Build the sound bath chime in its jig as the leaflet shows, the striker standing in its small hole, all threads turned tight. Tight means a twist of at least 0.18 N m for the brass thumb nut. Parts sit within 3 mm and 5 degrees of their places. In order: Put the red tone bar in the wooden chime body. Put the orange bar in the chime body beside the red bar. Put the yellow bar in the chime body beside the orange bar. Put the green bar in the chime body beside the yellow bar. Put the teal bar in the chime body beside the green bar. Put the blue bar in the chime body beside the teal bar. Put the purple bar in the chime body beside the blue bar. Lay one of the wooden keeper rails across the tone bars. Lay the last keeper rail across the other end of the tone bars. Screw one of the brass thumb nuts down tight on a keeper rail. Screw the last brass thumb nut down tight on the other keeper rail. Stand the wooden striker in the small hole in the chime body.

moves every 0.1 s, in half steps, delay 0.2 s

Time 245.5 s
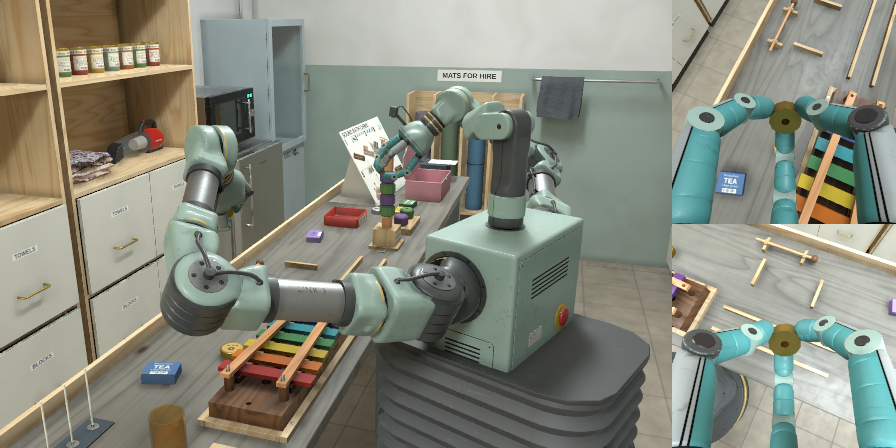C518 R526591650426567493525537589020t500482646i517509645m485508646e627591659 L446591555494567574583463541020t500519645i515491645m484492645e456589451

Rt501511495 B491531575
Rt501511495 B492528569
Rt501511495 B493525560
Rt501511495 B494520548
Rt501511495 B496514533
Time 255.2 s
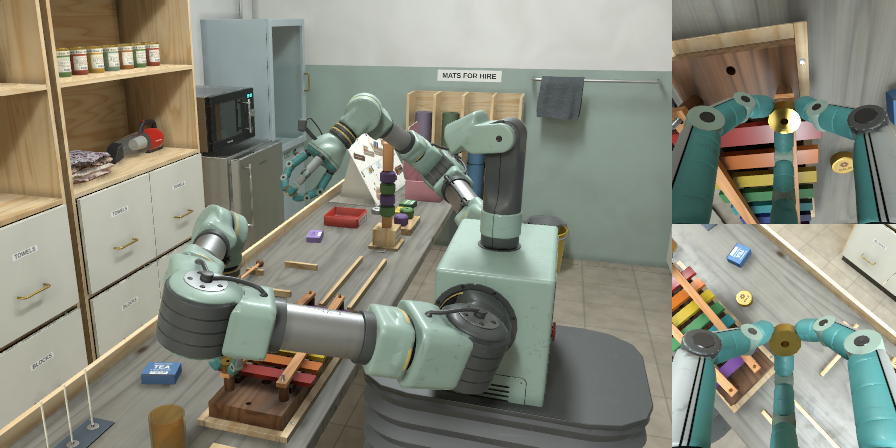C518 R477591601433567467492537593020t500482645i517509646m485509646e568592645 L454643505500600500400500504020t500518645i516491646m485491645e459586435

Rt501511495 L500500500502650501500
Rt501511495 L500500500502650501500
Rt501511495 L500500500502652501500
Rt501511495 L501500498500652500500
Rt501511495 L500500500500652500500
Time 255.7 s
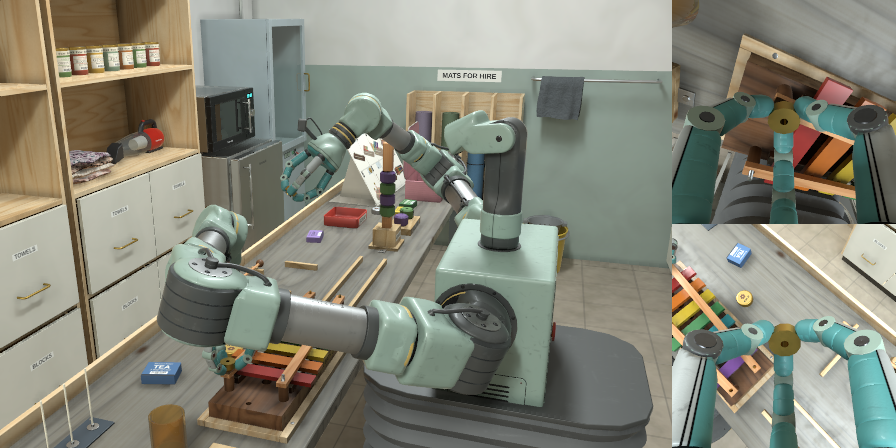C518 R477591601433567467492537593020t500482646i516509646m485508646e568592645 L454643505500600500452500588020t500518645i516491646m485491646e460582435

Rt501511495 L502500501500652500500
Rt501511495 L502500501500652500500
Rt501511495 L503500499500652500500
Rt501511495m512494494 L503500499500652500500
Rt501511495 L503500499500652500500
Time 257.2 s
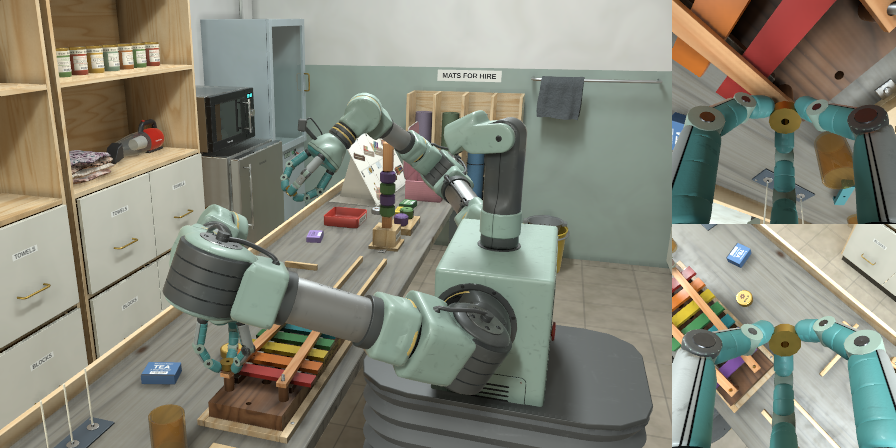C518 R477591601433567467492537593020t500482646i517509646m485508646e568592645 L454643505500600499580500440020t500519645i516491645m484491646e463574436

Rt501511495 L501500498t500492497i491506496m509505496
Rt501511495 Lt500498499i497502499m503502499
Rt501511495 Lt500501500i501500500m499500500
Rt501511495 Lt500502500i502499500m498499500
Rt501511495
Rt501511495
Rt501511495 L503498497500490500500
Rt501511495 L503498497500452500500
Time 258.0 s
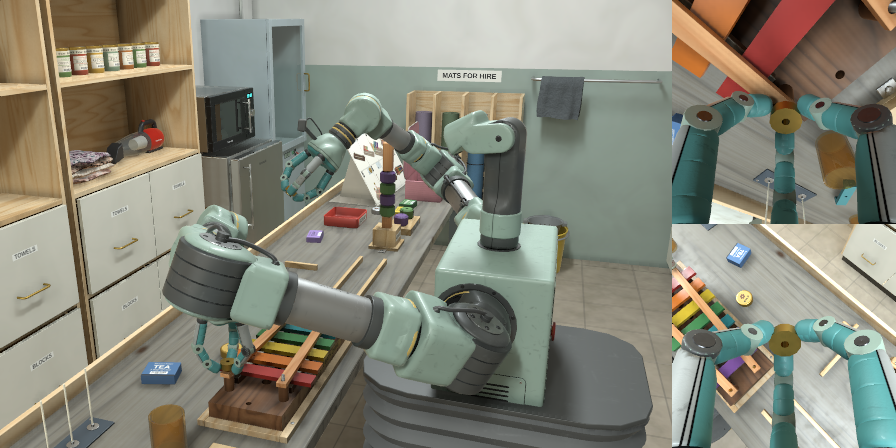C518 R477591601433567467492537593020t500482646i517509646m485508646e568592645 L453643505500600499579500439025t500522646i518490646m482491646e463574436

Rt501511495 L503496497502408501500
Rt501511495 L501498496502374501500t500499500
Rt501511495 L501498496502360501500
Rt501511495 L501498498500356500500
Rt501511495 L501496498500354500500
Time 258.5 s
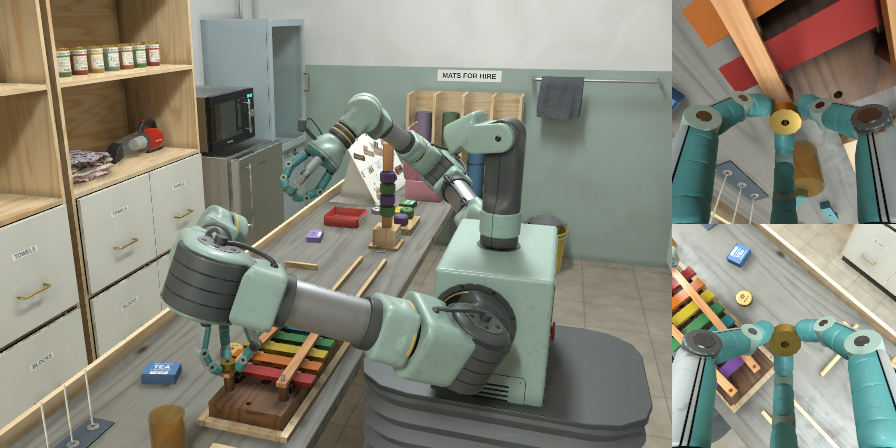C518 R477591601433567467492537593020t500482646i517509646m485508646e568592645 L454643505500600500598500483026t500521646i518490646m482490646e463575435

Rt501511495 L501496498500354500500
Rt501511495 L503498499502354501500
Rt501511495 L503498499502354501500
Rt501511495 L503498497502354501500e496510501
Rt501511495 L501498496500354500500
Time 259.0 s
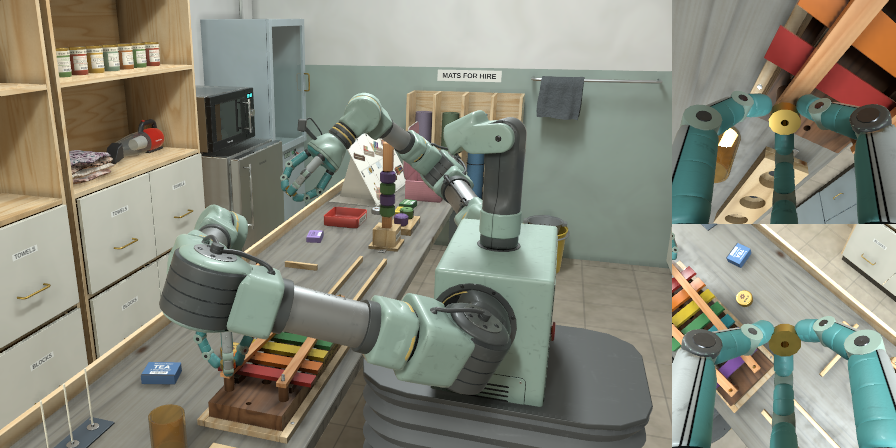C518 R477591601433567467492537593020t500482646i517509646m485508646e568592645 L453643505500600500568501574026t500521646i518490646m482490646e462578435

Rt501511495 L501496498500354500500
Rt501511495 L501498498500354500500
Rt501511495 L501498498500354500500
Rt501511495m513495494 L503498499500354500500
Rt501511495 L503498499500354500500
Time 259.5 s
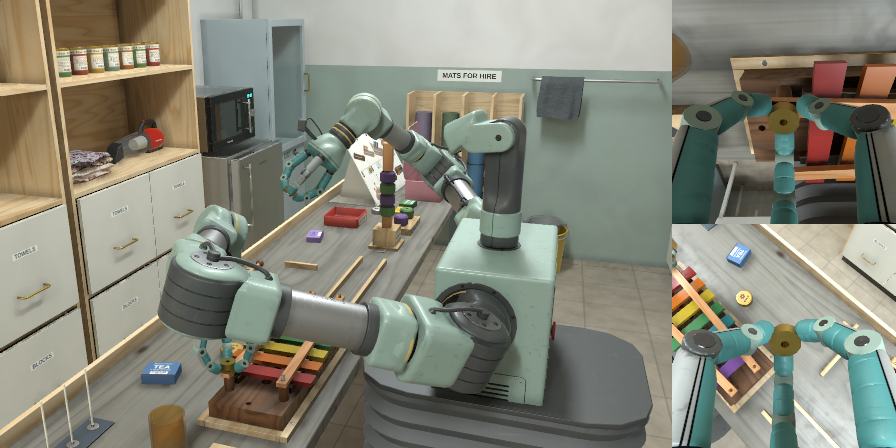C518 R477591601433567467492537593020t500482646i517509646m485508646e568591645 L453643505500600500484500599026t500521646i518490646m482490646e461580435

Rt501511495i485490492 L503496499502354501500
Rt501511495i486491492 L501498496502354501500i500499500m499499500
Rt501511495m512494493 L501498496500354500500i500499500
Rt501511495i485491492 L501498496500354500500
Rt501511495i484490491 L501498498500354500500t500501500
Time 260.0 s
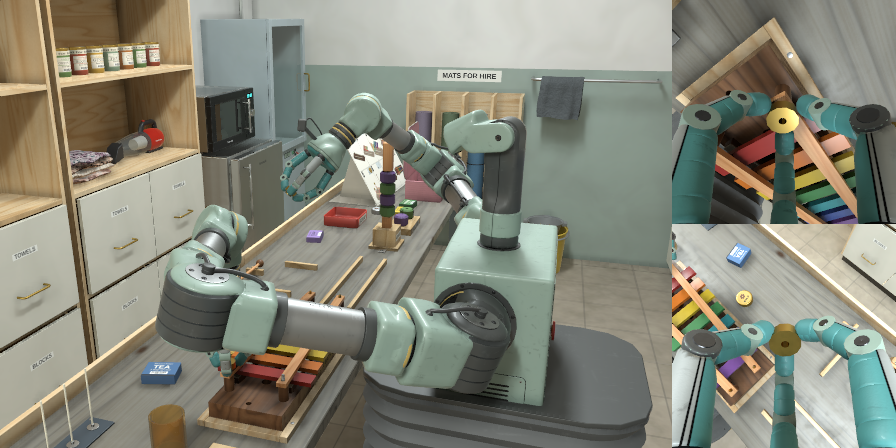C518 R477591601433567467492537593020t500482646i517509646m485509646e568592645 L453643505500600500405500530026t500521646i519490646m481490646e460584435

Rt501511495m512494494 L503498499500354500500t500502500i501499500
Rt501511495i485490491 L503498499500354500500
Rt501511495 L503498497500354500500
Rt501511495 L501498496500354500500m499499500
Rt501511495i485491492 L501498498500354500500t500501501
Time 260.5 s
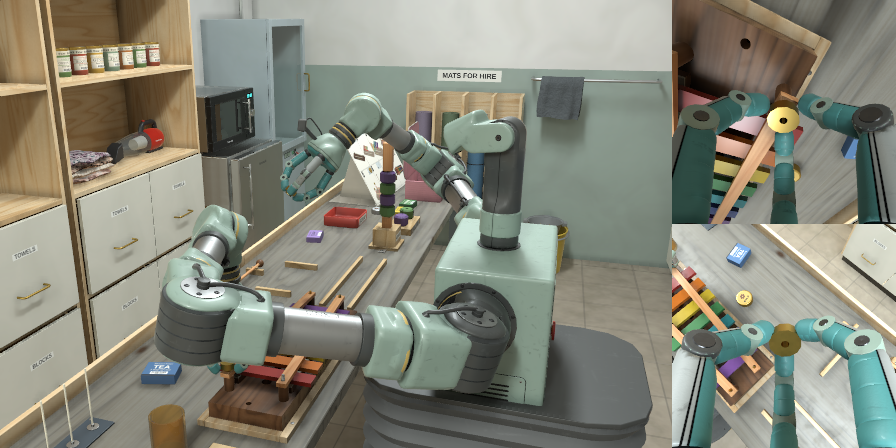C518 R477591601433567467492537593020t500482646i517509646m485509645e568592645 L454643505500600500424500435029t500522646i520489646m481489646e459588435

Rt501511495 L501496498500354500500
Rt501511495m512493494 L501498498500364500500m500500501
Rt501511495 L501496498500402500500
Rt501511495i484490491
Rt501511495m512494494
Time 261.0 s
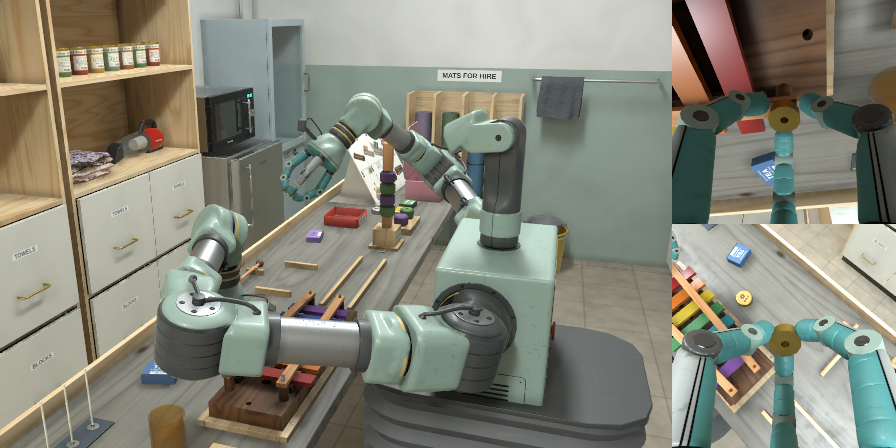C518 R477591601433567467492537593020t500482646i517509646m485509645e568592645 L453643505500600500512500401031t500524647i520489646m480488647e457593435

Rt501511495 L503498497t500494500i497502501m505503500
Rt501511495
Rt501511495 Lt500494500i496502501m505503500
Rt501511495 Lt500498499i499501499m502501499
Rt501511495 Lt500494497i493504496m508505496
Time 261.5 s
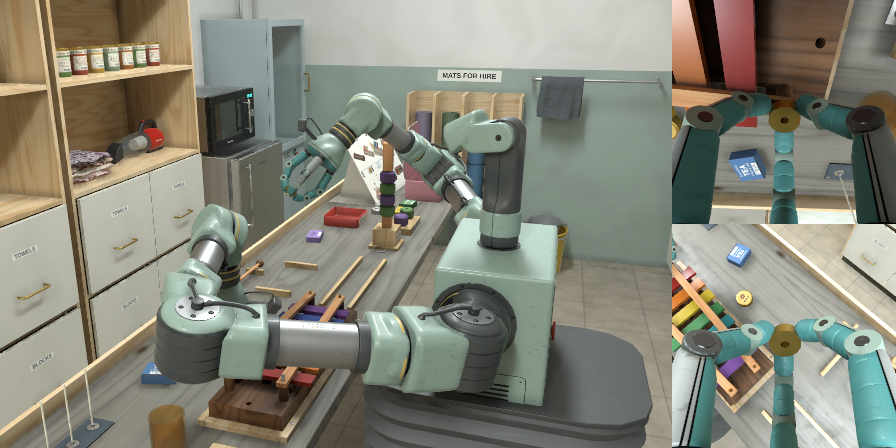C518 R477591601433567467492537593020t500482646i517509646m485509645e568592645 L453642505500600500527499404024t500520647i518490647m483490647e457595436

Rt501511495 Lt500489494i487507492m514508492
Rt501511495 L501498498500510500500t500487493i484509491m516510490
Rt501511495 L503498499500550500500t500487494m516510491
Rt501511495 L503496499502594501500
Rt501511495 L503496499502630501500i486510492
Rt501511495 L501496498500644500500
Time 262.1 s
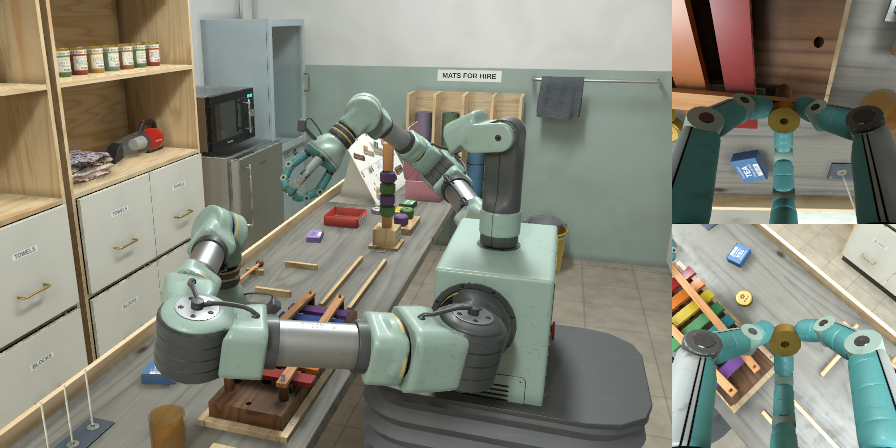C518 R477591601433567467492537593020t500482646i517509646m485509645e568592645 L453643505500600499524499403020t500518646i516490646m485491646e457594436

Rt501511495 L501496498500648500500
Rt501511495 L501496498500650500500
Rt501511495 L501496498500650500500
Rt501511495 L501496498500650500500
Rt501511495 L501496498500650500500
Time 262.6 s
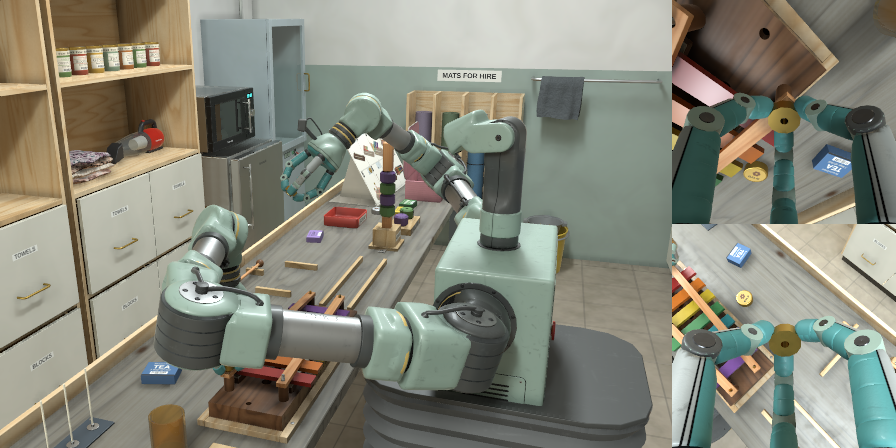C518 R477591601433567467492537593020t500482646i517509646m485509645e568591645 L454643505500600499433500426020t500518646i516491646m485491646e458589435

Rt501511495 L501496498500650500500
Rt501511495 L501496498502650501500
Rt501511495 L501496498502650501500
Rt501511495 L501496498500650500500
Rt501511495 L501496498500650500500
